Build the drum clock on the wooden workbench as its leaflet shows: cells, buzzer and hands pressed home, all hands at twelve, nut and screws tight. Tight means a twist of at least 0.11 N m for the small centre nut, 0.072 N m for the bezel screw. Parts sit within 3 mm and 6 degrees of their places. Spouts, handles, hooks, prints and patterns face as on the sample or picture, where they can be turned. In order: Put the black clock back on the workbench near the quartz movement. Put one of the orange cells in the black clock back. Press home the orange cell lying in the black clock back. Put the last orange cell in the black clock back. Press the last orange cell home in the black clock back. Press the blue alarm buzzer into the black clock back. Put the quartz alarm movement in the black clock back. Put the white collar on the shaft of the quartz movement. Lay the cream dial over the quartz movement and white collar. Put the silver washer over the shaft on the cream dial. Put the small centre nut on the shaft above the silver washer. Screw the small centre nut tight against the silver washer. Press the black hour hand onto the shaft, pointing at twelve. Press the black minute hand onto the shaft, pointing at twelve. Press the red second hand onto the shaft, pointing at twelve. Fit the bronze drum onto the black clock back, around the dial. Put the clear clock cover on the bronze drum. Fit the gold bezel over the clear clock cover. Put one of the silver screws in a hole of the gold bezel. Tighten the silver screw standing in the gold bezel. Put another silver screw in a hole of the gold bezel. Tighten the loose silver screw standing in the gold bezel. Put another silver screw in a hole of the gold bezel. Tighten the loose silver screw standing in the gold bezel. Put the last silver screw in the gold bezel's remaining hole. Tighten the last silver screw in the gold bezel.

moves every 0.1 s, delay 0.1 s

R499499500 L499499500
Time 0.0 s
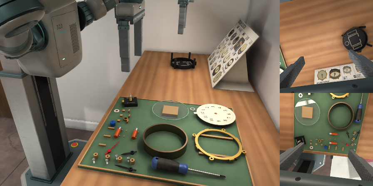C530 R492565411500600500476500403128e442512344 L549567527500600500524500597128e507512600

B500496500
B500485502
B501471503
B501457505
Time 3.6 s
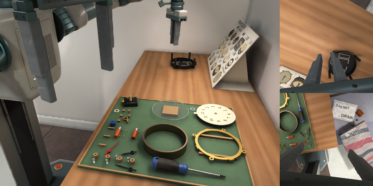C530 R472545333500600501445501416128e411509286 L544590545499600499458500591024e470532585

R470500431499518500500e455521485 L506526571501479500500
R473500437499516501500e463518489 L506528569501479500500
R478500447499513501500e468511493 L506530565501480500500
R483500461e476504497 L504533553501482499500
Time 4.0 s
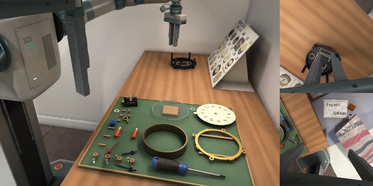C530 R463545311500600501430501428128e394516280 L546599569499600499437500578024e464537590

R488499474499504500500e483500499 L503533540501486499500
R493499485e491499500 L501528524500491499500
L500521512
L500512504
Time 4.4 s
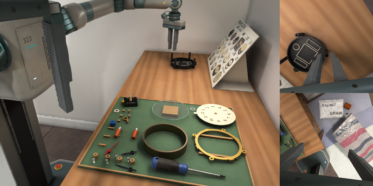C530 R459545303500600501427500432128e387517279 L547609581500600499426500567024e463541591

hold
hold
hold
hold
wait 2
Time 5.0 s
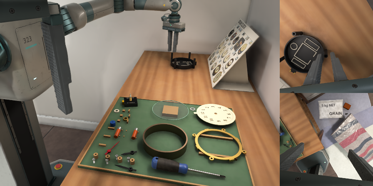C530 R459545302500600500427500432128e387517279 L547612582500600499426500567024e462542592

R498499500 L498498499
hold
L498498499
R498499500
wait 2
L500503500501499500500
L501507500
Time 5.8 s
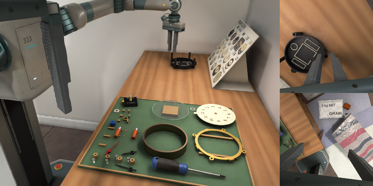C530 R459545302500600500427500432128e387517279 L547611582500600499426500567024e462542592

L501513500
L501516499
L500516499
L499513500
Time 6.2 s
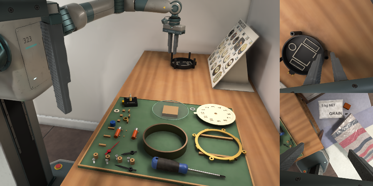C530 R459545302500600500427500432128e387517279 L548616582500600500425500566024e463543591

L499510500
L499507500
hold
hold
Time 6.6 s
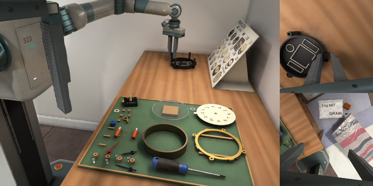C530 R459545302500600500427500432128e387517279 L548619582500600500425500566024e463544591

L499500500
hold
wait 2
L499499500500500500476
hold
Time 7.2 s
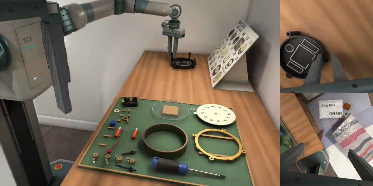C530 R459545302500600500427500432128e387517279 L548620582500600500425500566024e463544591

hold
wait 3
L499496499
L499491499
L498482496500502500500
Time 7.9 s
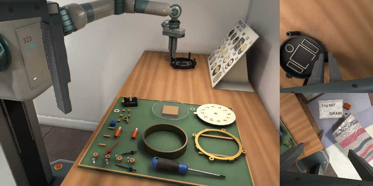C530 R459545302500600500427500432128e387517279 L547620582500600500425499566012e463544591

L495472490500504499500
L489469479500507499500
L481472465500509500500e491493504
L475480454499510500500e490496505
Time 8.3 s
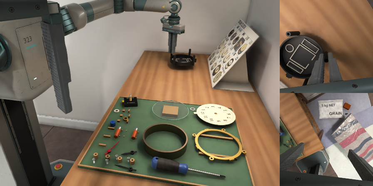C530 R459545302500600500427500432128e387517279 L546612578500600501428499570012e462543592

L472488447499511500500e492497504
L470494445499511500500e494498503
L470497444499511500500
L470499443499511500500
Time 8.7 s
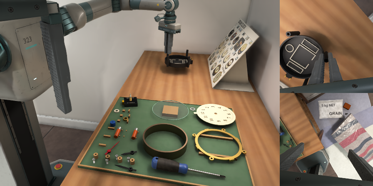C530 R459545302500600500427500432128e387517279 L537608561500600502437499578012e459542593

L470499443499511500500
L470499443499511500500
L470499443498511501500
L469499443498512501500
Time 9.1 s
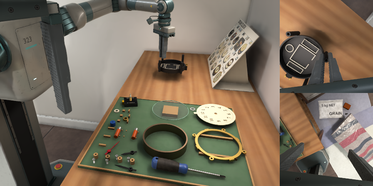C530 R459545302500600500427500432128e387517279 L528608543500600502448499585012e459541593

L469499443499512501500e516490490
L470499444499512500500e519488487
L470499444499511500500
L470501444499511500500
